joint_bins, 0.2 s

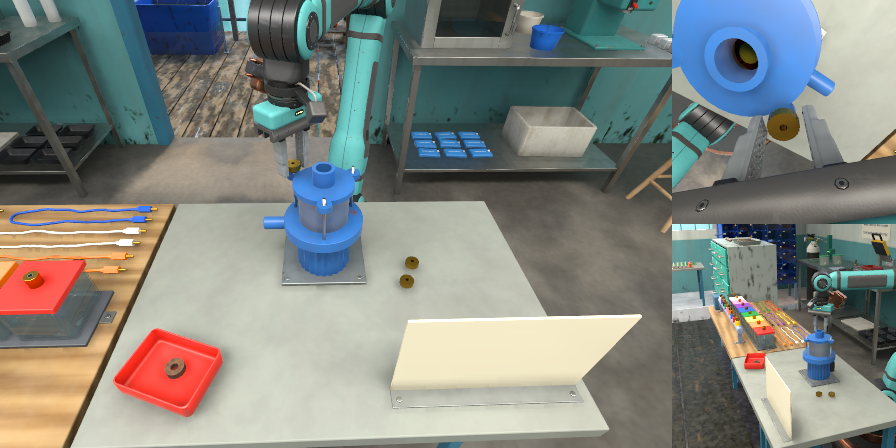R joints 20 -27 119 0 89 115, 357 -107 220, 0 0 -100, 71 -70 0, 35. Camera 927 -60 582, -75 4 -66, 4 100 2

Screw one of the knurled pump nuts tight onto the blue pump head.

128 128 128 128 128 48 81
